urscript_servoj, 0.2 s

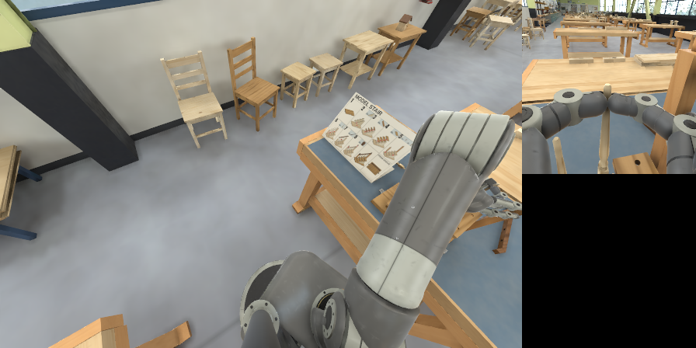R joints -17 47 -33 118 50 -72 121, 738 -254 312, 81 -58 0, -58 -81 0, 0, tips 0 -14 158, 30 100 174, 0 9 160, -30 101 174. Torso joints 871. Base. Camera -5 200 866, 42 33 -84, 62 -78 0
servoj([-0.3000, 0.8152, -0.5819, 2.0598, 0.8678, -1.2482, 2.1070])
rq_move(255)
set_thumb([0.000, -0.014, 0.158])
set_index([0.030, 0.100, 0.174])
set_middle([0.000, 0.009, 0.160])
set_ring([-0.030, 0.101, 0.174])
set_torso([0.871])
set_base([0.000, 0.000, 0.0000])

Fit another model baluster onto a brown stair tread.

servoj([-0.2987, 0.8191, -0.5806, 2.0580, 0.8686, -1.2499, 2.1089])
set_thumb([0.000, -0.011, 0.156])
set_index([0.030, 0.101, 0.173])
set_middle([0.000, 0.004, 0.156])
set_base([0.000, 0.000, 0.0002])
